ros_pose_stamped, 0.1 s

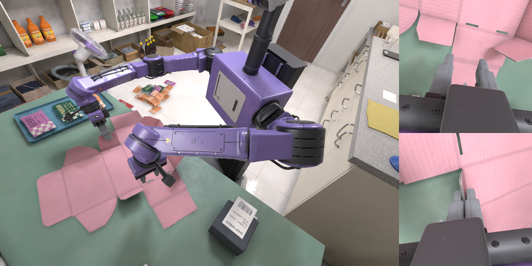R 629 -97 852, -18 45 -87, -9 88 47, 6. L 539 190 945, -1 -14 -99, -99 -14 3, 36. Base. Camera 598 493 1502, -39 -54 -74, -88 46 14
right_pose: {position: {x: 0.6295, y: -0.0970, z: 0.8521}, orientation: {x: 0.067, y: -0.966, z: -0.239, w: 0.079}}
right_gripper: {position: 0.0062}
left_pose: {position: {x: 0.5391, y: 0.1896, z: 0.9452}, orientation: {x: 0.755, y: -0.652, z: 0.042, w: 0.056}}
left_gripper: {position: 0.0359}
base: {forward: 0.0000, left: 0.0000, turn_left: 0.000}

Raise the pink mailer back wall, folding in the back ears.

right_pose: {position: {x: 0.6302, y: -0.0983, z: 0.8530}, orientation: {x: 0.067, y: -0.966, z: -0.239, w: 0.078}}
right_gripper: {position: 0.0000}
left_pose: {position: {x: 0.5469, y: 0.1881, z: 0.9446}, orientation: {x: 0.823, y: -0.563, z: 0.007, w: 0.073}}
